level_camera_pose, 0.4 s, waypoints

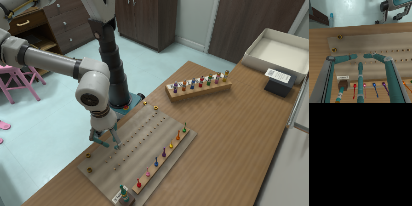R -172 641 371, 0 100 1, 95 -1 30, 24, tips 0 -18 199, 16 9 199, -16 9 199. Base. Camera 724, -1 74 67, 100 1 0
R457660343500600501595499530024t500500500i500500500m500500500 B500500500

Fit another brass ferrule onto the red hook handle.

R435667325500600500593500536024t500501500
